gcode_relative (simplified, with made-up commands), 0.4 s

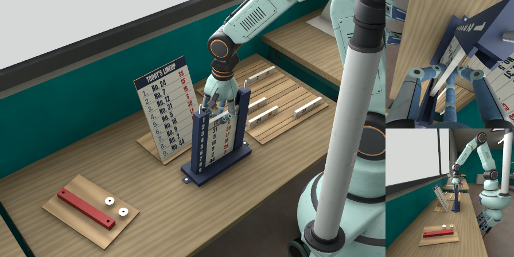R 355 133 195, -1 0 -100, 100 4 -1, 7, tips 0 -17 146, 6 6 144, -6 6 144. Base. Camera -317 796 1036, 55 -47 -69, -62 -78 3

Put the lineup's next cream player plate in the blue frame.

G91 G1 X-0.2 Y-0.1 Z-3.2 A0.0 B0.0 C0.0 S11.5
M100 (thumb) 0.0 -16.5 6.4
M100 (index) 12.5 9.3 6.8
M100 (middle) -13.2 9.3 6.9
